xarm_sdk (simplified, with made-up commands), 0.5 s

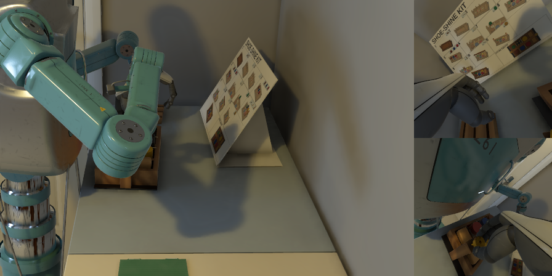R 268 -43 178, 0 0 -100, -33 94 0, 19, tips 15 31 124, 24 65 125, 7 65 125. L 357 370 77, -1 0 -100, -96 -29 1, 27, tips 15 -26 124, 24 -68 125, 6 -68 125. Base. Camera 325 -1461 800, 9 91 -41, 100 -8 5
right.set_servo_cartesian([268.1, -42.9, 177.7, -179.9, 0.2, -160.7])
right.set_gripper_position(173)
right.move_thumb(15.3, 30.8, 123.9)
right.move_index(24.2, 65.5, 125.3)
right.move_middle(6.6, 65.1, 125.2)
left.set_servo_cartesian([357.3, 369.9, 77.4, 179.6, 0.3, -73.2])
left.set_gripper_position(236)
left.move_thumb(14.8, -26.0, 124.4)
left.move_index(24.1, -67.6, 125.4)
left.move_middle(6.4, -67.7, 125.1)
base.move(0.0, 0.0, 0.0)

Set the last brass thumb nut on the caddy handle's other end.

right.set_servo_cartesian([263.7, -37.5, 171.0, -180.2, 0.1, -159.6])
right.set_gripper_position(44)
right.move_thumb(16.3, 45.3, 119.3)
right.move_index(22.9, 58.3, 123.5)
right.move_middle(6.4, 57.2, 122.4)
left.set_servo_cartesian([357.2, 369.5, 77.6, 179.6, 0.2, -73.2])
left.set_gripper_position(234)
left.move_thumb(14.9, -26.4, 124.4)
left.move_index(24.1, -67.7, 125.4)
left.move_middle(6.4, -67.2, 125.0)
base.move(0.0, -0.1, 0.0)
